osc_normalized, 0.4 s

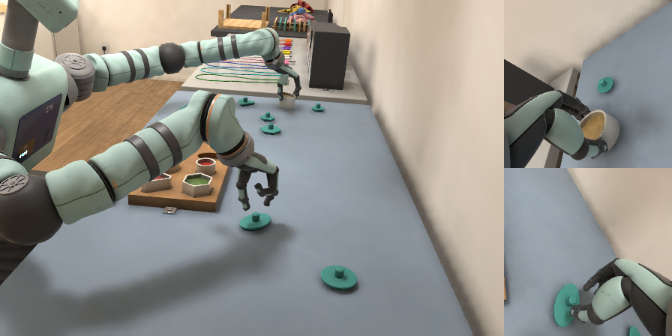R 664 -184 49, 0 0 -100, 86 52 0, 17, tips 13 19 105, 13 60 105, 6 37 63. L 704 553 39, -1 -1 -100, -82 -58 1, 38, tips 13 -14 104, 17 -64 105, 3 -65 105. Base. Camera 702 -926 463, -6 90 -42, 99 9 5

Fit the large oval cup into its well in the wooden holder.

[0.000, 0.000, 0.000, 0.000, 0.000, 0.000, 0.59, 0.000, 0.000, 0.000, 0.000, 0.000, 0.000, 0.000, 0.000, 0.000, -0.091, -0.261, 0.329, -0.002, 0.003, -0.329, 0.44, 0.000, 0.000, 0.000, 0.000, 0.000, 0.000, 0.000, 0.000, 0.000, 0.000, 0.000, 0.000]
